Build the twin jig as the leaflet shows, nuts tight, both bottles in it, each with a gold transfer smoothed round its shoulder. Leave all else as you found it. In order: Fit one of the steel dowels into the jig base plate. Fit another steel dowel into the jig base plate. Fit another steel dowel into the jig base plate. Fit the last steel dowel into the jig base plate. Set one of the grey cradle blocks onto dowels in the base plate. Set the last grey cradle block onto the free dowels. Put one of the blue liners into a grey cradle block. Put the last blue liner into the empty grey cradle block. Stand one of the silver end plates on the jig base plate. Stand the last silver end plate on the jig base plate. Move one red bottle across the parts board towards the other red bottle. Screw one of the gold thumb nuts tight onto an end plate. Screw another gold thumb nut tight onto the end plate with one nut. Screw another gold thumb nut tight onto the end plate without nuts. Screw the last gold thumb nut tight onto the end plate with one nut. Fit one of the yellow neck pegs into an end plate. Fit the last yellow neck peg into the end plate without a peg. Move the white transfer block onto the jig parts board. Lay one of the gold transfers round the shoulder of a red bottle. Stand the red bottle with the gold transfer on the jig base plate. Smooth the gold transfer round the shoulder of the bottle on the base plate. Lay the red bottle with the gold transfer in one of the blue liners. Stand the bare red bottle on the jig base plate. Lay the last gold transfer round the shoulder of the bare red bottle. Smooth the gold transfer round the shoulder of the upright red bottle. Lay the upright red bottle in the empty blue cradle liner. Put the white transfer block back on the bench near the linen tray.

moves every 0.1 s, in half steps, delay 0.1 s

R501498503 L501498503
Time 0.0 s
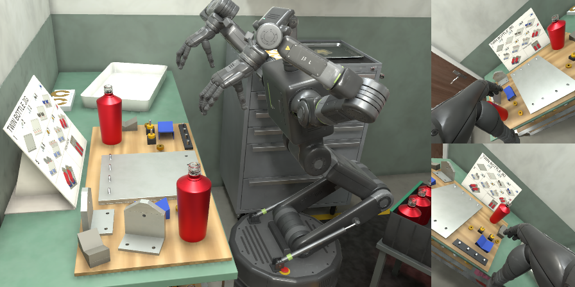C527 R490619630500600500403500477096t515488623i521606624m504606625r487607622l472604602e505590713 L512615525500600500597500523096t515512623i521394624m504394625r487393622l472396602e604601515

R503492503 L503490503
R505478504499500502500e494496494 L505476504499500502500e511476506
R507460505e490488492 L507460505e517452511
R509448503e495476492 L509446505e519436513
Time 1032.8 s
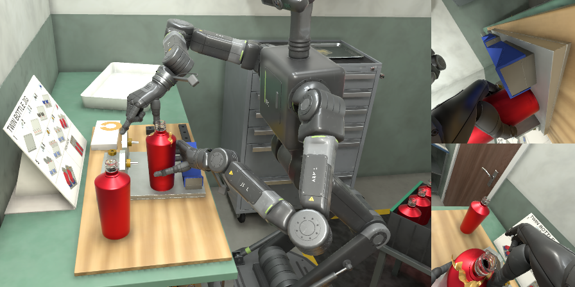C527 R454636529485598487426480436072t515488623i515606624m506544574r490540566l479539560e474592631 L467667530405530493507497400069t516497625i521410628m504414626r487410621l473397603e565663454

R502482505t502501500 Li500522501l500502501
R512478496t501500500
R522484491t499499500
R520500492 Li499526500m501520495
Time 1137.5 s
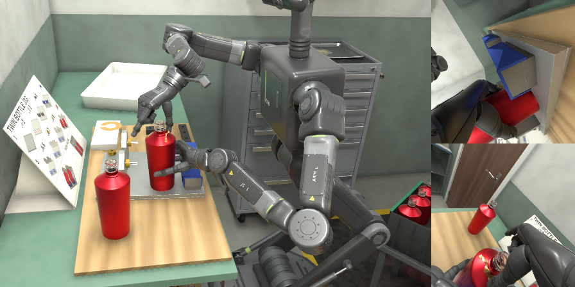C527 R463636525485598488426481435072t515488622i515606624m506544574r490540566l478539559e473595626 L467666530405530493507497400070t516498625i521411628m504415626r488413622l472401605e565662454

R500502500 Lr500501500
R500490500 Lr500507499
R497480501
R492482505e503486510 Lr500497500
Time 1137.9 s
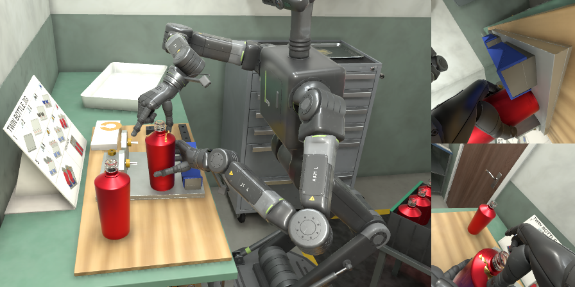C527 R463635525485598488426481435071t516489623i515606624m506544574r490540566l478539559e473594626 L467666530405530493507498400070t516497625i521411628m504415626r487414622l472401605e565663454

R488492509t500500501e502494507
R493508508t498497500e499506508
R499518504t498497500 Lr500505500
R501512503 Lr500508500
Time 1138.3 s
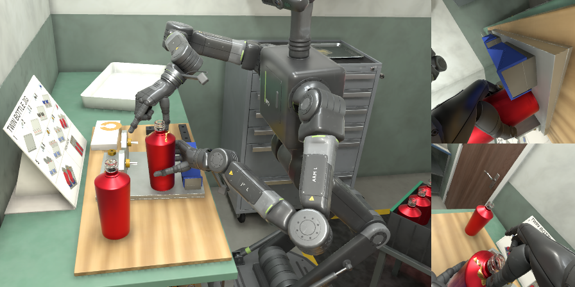C527 R461634526484598487426480435072t516488623i515606624m506544574r490540566l478539559e473594627 L467666530405530493507497400070t515497625i521411628m504415626r487411622l472400605e565662454

R501502503t499501500 Lr500503500
R501492503t500503501 Lt498448491r500496500
R497484503
R490484505t500503501 Lr501500500l499503501
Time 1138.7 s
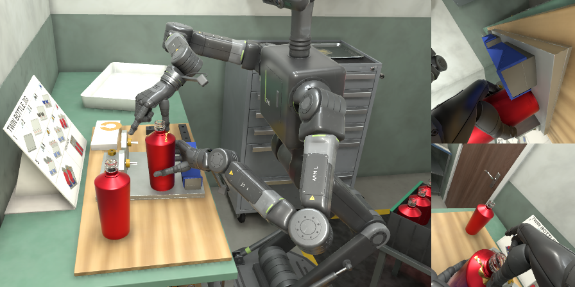C527 R461634526484598487426480435073t515487622i515606624m506544574r490540566l478539559e473594627 L467666530405530493507497400070t515497625i521411628m504415626r487411622l472400605e565662454

R487492506 Lt498449491r500507500
R492508505
R499516504 Lr500498500l500504502
hold
